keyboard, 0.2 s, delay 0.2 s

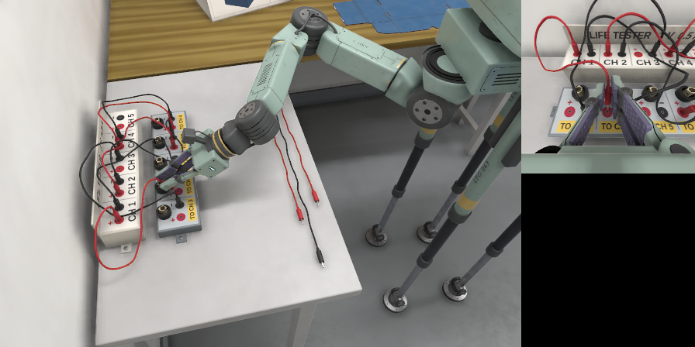R -208 700 525, -81 56 -17, -21 0 98, 10. Base. Camera 772, 0 79 61, 100 0 0

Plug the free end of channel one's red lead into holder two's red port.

> d2 f5 l1 x2
